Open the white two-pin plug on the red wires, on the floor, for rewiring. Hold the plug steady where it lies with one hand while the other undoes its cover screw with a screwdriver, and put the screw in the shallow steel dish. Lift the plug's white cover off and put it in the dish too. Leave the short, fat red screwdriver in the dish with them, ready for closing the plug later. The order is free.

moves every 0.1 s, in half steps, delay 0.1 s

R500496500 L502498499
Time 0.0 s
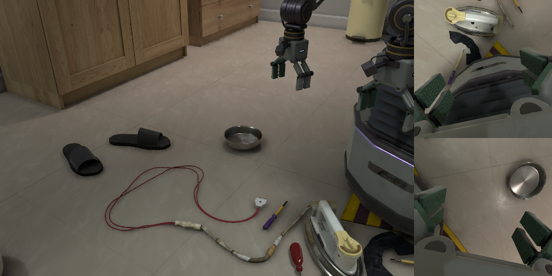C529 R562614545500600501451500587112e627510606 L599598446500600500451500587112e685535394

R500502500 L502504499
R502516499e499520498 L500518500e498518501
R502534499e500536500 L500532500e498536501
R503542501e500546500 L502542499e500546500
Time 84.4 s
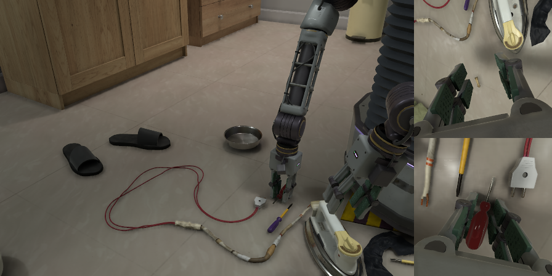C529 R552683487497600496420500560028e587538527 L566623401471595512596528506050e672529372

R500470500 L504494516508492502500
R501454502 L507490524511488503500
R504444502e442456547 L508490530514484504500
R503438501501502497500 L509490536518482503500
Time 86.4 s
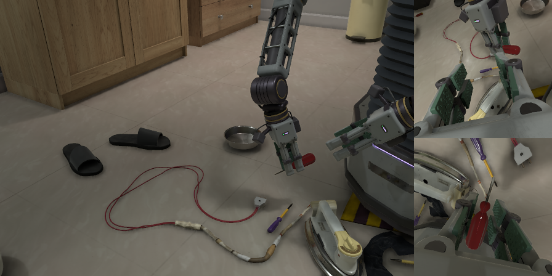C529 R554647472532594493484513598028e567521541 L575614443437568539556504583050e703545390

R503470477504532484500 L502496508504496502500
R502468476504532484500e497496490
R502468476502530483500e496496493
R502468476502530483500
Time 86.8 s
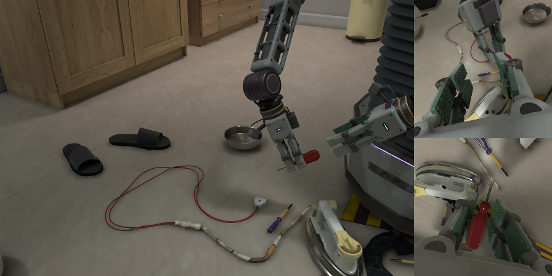C529 R554640467542589485513510599028e567521540 L575613446434565538550500586050e705547393

R504470479503532482500
R503470477504532484500
R501470478503530485500
R502472480502526487500
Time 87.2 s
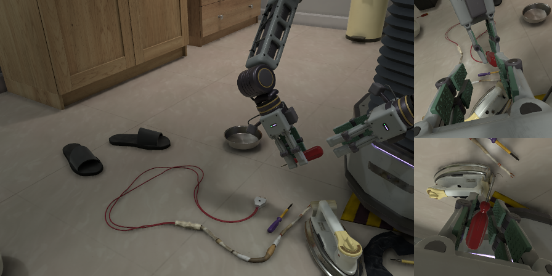C529 R555634461549584477536505593028e567520541 L575613446434565538551501586050e705547393

R502480487501520490500
R502486492500512493500
hold
hold
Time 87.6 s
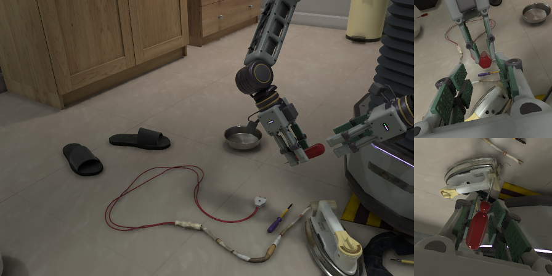C529 R555630458552580470550500586028e567520543 L575613446434565538551501586050e705547393

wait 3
R500498500
hold
hold
L496504505
L489510509
L481518515502500499500
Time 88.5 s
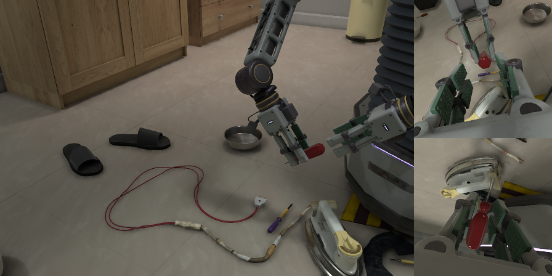C529 R555630458552580470550500586028e567521542 L575614447434565538551501586050e705547394

L476524518
L473526518
L475524517
L476522514
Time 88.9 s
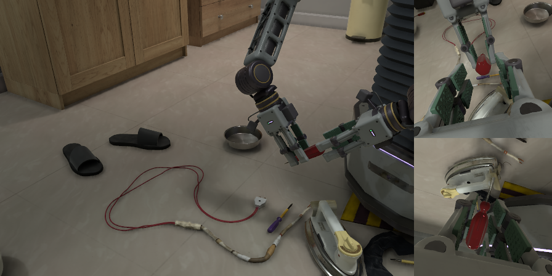C529 R555630458552580470550500586028e567520543 L571618450434565539551500586050e698548397

L477520513
L483514510
L490506506
L498502504
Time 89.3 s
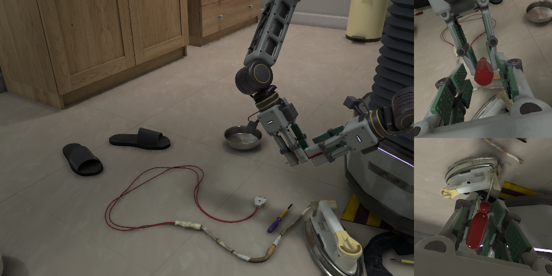C529 R555630458552580470550500586028e567520543 L565624453434564539551500586050e692549400

hold
hold
hold
L502498499501500502460
